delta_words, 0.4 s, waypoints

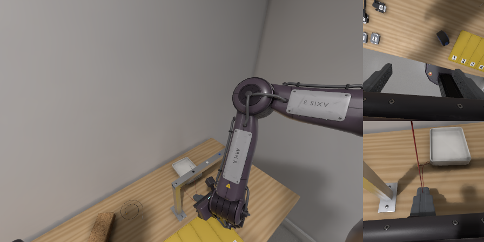R 36 626 383, -47 64 61, 80 0 60, 0. L -217 327 29, 0 100 0, 68 0 73, 110. Base. Camera 671, -2 55 84, 100 4 0

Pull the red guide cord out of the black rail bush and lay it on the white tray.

R right 1 down 2 near 1 tipaway 0 L left 1 tipaway 0 B500500500
